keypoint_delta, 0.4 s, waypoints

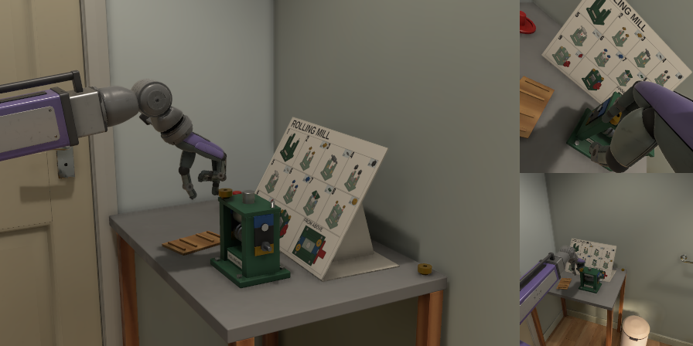R -114 390 1390, 0 100 0, 89 0 45, 17, tips 15 21 122, 16 70 123, 6 36 87, -9 32 78, -18 32 71. Base. Camera 555, 0 25 97, 100 1 0

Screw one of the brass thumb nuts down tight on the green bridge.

R526500513497499499505499504t500500500i499504500m500500500r500499499l501499499 B500500500
